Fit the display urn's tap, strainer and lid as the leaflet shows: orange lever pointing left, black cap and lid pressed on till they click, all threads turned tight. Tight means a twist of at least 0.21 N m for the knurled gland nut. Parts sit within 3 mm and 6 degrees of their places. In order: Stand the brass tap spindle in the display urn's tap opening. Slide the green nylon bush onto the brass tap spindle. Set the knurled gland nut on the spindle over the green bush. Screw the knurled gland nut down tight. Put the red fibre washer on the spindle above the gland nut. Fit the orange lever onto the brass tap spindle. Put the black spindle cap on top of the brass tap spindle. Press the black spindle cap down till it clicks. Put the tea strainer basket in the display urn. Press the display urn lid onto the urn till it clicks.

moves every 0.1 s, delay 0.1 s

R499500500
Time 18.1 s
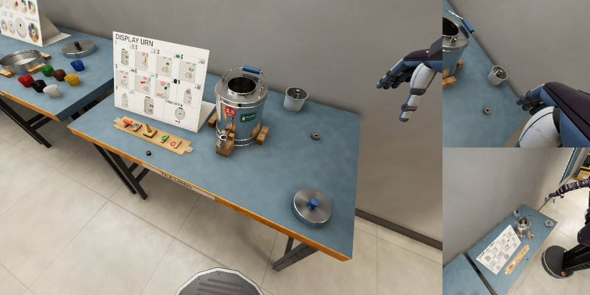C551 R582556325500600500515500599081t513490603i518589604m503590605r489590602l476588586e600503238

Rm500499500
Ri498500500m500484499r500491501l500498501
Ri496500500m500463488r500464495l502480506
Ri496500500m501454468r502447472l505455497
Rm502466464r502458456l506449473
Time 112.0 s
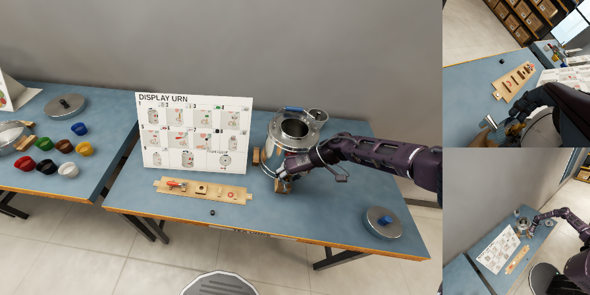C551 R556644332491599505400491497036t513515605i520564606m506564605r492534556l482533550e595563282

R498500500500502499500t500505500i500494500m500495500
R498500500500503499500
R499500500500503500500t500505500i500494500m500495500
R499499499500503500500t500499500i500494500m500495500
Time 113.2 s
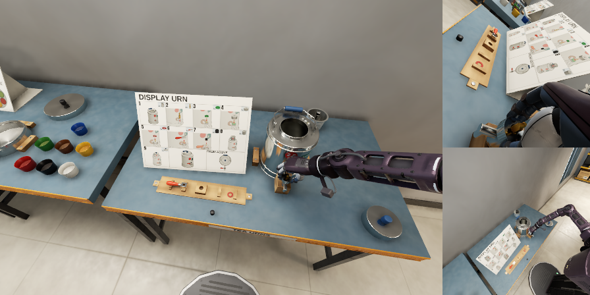C551 R556645332496600509419492559025t511519605i520556606m505557605r492534553l482533548e600556277

R498498501501559500500t505520495m500493498r500500498l500500498e495507505
R499499500500559499500e499529499
R499499500500559499500i499493498m500495498r500500498l500500498e494542501
R499500500499559499500
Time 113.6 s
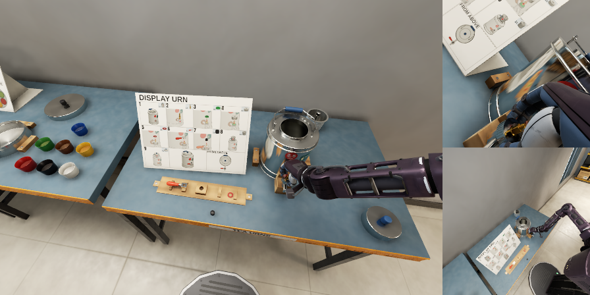C551 R556645333503599510489491599025t511518605i520555605m505556605r492534550l483533545e598556280

R498500500499559500500e469518527
R497501500499557500500i499490497m500493497r499501499l500501499e449486546
R498500500500551499500e441470548
R499498501501544498500e447474536
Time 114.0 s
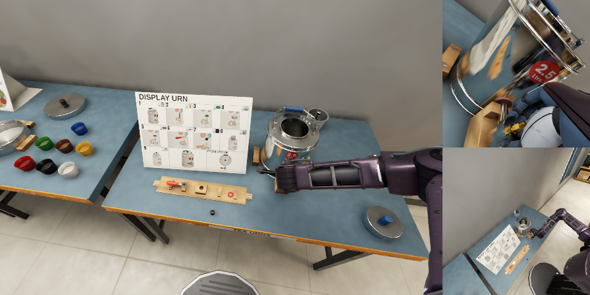C551 R556645332508600502564493576025t512520605i520557605m505558605r492534549l482533544e586562289

R498498501501527499500i498489497m499492497r500501499l500501499e469487518
R499499501500511500500
R499499500
hold
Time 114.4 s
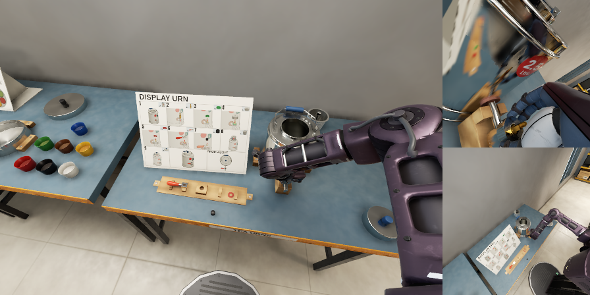C551 R557644332510600499589491544025t512520605i520557605m505557605r492535548l482535543e573556299

R498499500500500499500
hold
hold
R499499500500498500500t502510498i499494499m500496499
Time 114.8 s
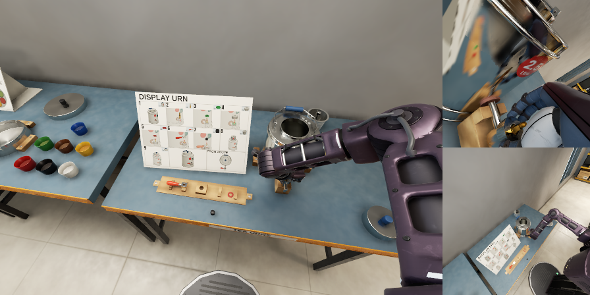C551 R556644332510599499589491544025t512520605i520557605m505557605r492535548l482535543e573556299

R499499500500495500500t501500500i500499500m500499500
R499499500501482499500t500498500i500502500m500502500
R498499499501466499500t500496500i500504500m500504500e513489494
R498500498501452499500t500496500i500506500m500506500r500500502l500500501e531494483
